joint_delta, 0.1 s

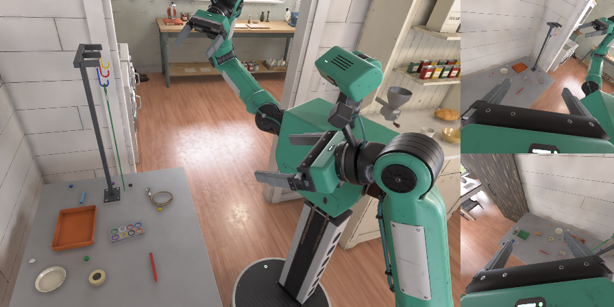R joints 30 107 37 117 -62 87 27, 347 -390 1637, 80 19 -57, 25 -97 3, 110. L joints 84 29 -24 105 -72 89 10, 492 88 1585, 10 -89 -45, -97 -19 17, 110. Torso joints 811. Base. Camera 861 328 1898, -57 -57 -59, -75 66 8

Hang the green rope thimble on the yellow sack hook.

R520462484517455517506460 L500499499500499500500500 B500500500
